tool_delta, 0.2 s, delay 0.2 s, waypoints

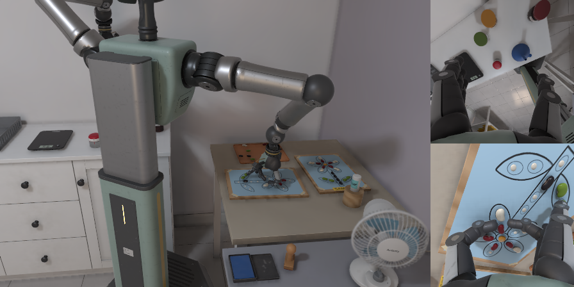R 232 811 1283, -5 100 8, -64 -10 76, 14, tips 0 -16 128, 23 91 139, 0 16 131, -23 83 142. L -508 412 1701, 0 100 0, 91 0 -42, 126, tips 0 76 145, 23 -74 147, 0 -74 147, -23 -74 147. Base. Camera 839, 1 44 90, 100 -1 0

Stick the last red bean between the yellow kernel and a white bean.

R454540494500501498499t500500501i500510492m500500500r500516490 L500499500500500500500 B501500500
